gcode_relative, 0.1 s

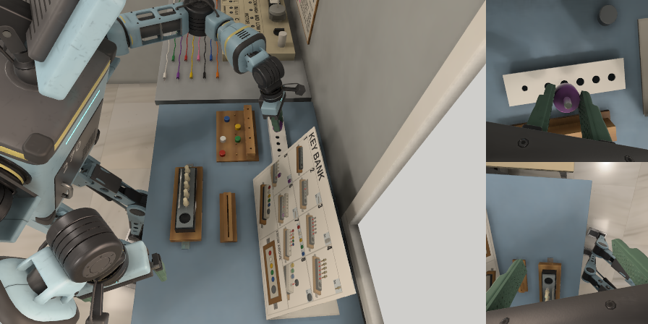R 394 -331 304, 0 -1 -100, -87 -50 0, 110. L 610 288 99, 26 -3 -97, -12 -99 0, 31. Base. Camera 609 -436 920, -9 55 -83, 98 19 2

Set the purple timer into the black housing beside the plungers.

T2 G91 G1 X-11.5 Y-19.9 Z4.3 A-0.4 B0.4 C-0.9 S0.1
